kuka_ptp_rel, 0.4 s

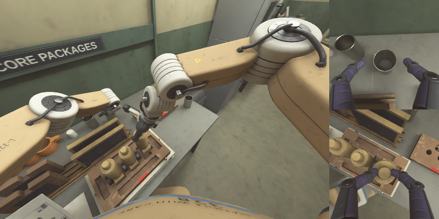R joints 106 -4 -100 99 -57 -2 -141, 348 81 285, 17 38 -91, 91 -41 0, 23, tips 0 -20 145, 0 20 146. L joints 80 3 -131 39 -52 -22 -92, 621 332 133, 54 45 -71, 65 -76 0, 81, tips 0 49 146, 0 -49 147. Torso joints 580. Base. Camera 98 -4 688, 67 -6 -74, -8 -100 0

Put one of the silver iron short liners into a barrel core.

R: PTP_REL {A1 -2.13, A2 -0.99, A3 -1.65, A4 -1.26, A5 2.10, A6 -0.86, A7 -3.61}
R: GRIP(7.9)
R: SET_index({index_x 0.0, index_y -0.9, index_z -1.0})
L: PTP_REL {A1 0.04, A2 0.06, A3 0.01, A4 0.14, A5 -0.01, A6 -0.06, A7 0.06}
L: GRIP(81.2)
